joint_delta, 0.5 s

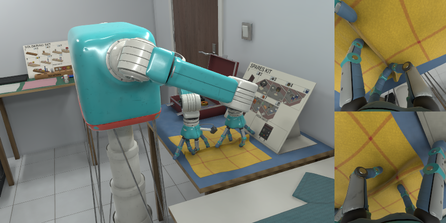R joints 62 24 -80 75 -112 73 -32, 459 -91 12, 1 0 -100, 13 -99 0, 49, tips 0 -30 122, 96 0 109, 0 32 123, -94 0 111. L joints 68 -2 -93 83 -115 75 21, 262 -87 11, -1 0 -100, 13 -99 -1, 0, tips 0 6 120, 76 0 122, 0 -5 119, -80 0 120. Torso joints 525. Base. Camera -145 -1058 620, 29 88 -37, 94 -34 -7

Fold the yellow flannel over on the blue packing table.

R497496497491498496496485t500508501i501500500m500493500r497500497 L499499500497502499497500t500480484i500500500m500527476r496500498 B500500500
